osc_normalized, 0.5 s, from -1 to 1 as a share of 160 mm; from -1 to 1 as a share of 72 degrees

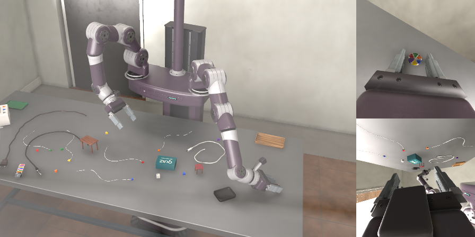R 335 -88 153, 13 76 -64, -99 12 -6, 94. L 303 668 19, -52 71 -46, 80 60 2, 54. Base. Camera 1669 791 1181, -77 -35 -53, -42 91 2

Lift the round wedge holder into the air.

[0.001, 0.002, 0.000, 0.000, 0.000, 0.000, -1.00, -0.002, 0.002, -0.002, 0.000, 0.000, 0.000, 0.70, 0.000, 0.000, 0.000]
